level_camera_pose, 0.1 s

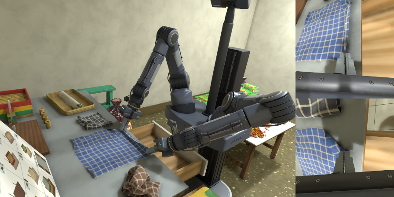R -92 589 961, -37 88 -28, 70 47 55, 2. L 51 581 768, -69 62 37, 70 47 53, 2. Base. Camera 1390, 3 39 92, 100 -7 0
R477647490463588472570547555002 L513645442431562537570547553002 B500500500

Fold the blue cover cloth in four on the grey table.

R477647490463588472570547555016 L513645442431562537571547553000
